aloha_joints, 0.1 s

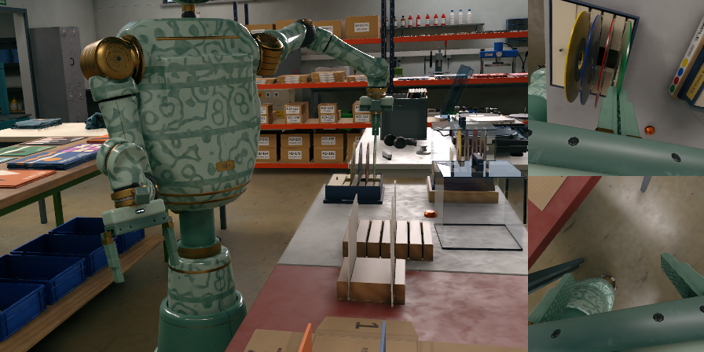R joints 10 -6 32 118 129 136 97, 374 -376 132, 30 0 -96, 0 -100 0, 110. L joints 63 121 -100 78 134 -73 -85, 50 734 232, -2 -2 -100, 82 57 -3, 1. Torso joints 491. Base. Camera 1324 -907 524, -74 65 -21, 67 75 -4
[1.092, 2.107, -1.740, 1.369, 2.342, -1.268, -1.485, 0.01, 0.167, -0.097, 0.550, 2.056, 2.256, 2.374, 1.693, 1.00, 0.491, 0.000, 0.000, 0.000]

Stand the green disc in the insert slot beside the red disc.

[1.095, 2.103, -1.747, 1.368, 2.339, -1.261, -1.487, 0.00, 0.168, -0.097, 0.550, 2.055, 2.256, 2.374, 1.693, 1.00, 0.491, 0.000, 0.000, 0.000]
